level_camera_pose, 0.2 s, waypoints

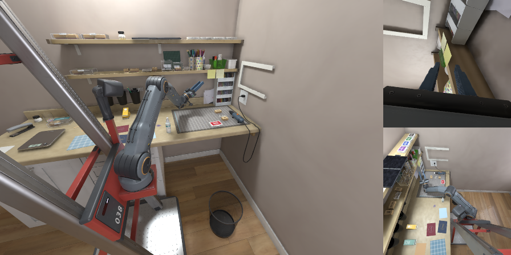R 80 280 1249, 70 -51 50, -49 16 86, 42. Camera 1351, 0 51 86, 100 1 0
R520570562570449550451516586042

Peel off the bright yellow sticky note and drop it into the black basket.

R524568569574442535463510592040
